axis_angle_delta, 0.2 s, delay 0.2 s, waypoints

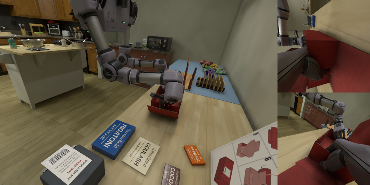R 421 -115 847, -16 10 -98, -14 98 12, 0, tips 15 43 124, 21 55 125, 5 54 125, -11 49 121, -29 51 109. L 461 122 846, 73 -8 -68, 11 99 0, 0, tips 14 -43 122, 21 -57 126, 5 -53 125, -11 -50 121, -29 -50 109. Base. Camera 504 -727 1241, -30 85 -44, 93 37 7

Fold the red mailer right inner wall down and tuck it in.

right position: -0.1 -0.1 0.2; rotation: -0.31 -0.94 -0.13 0.3; thumb: 0.0 -0.1 0.0; index: 0.0 0.1 0.0; middle: 0.0 0.1 0.0; ring: 0.0 0.1 0.0; little: 0.0 0.0 -0.1
left position: 0.2 0.0 -0.4; rotation: 0.13 -0.99 -0.07 3.2; gripper: 0.0; thumb: 0.5 -2.8 -1.5; index: -0.2 2.0 -0.9; middle: 0.0 0.8 -0.4; ring: 0.0 0.3 -0.1; little: 0.0 0.0 0.0
base: 0.0 0.0 0.0
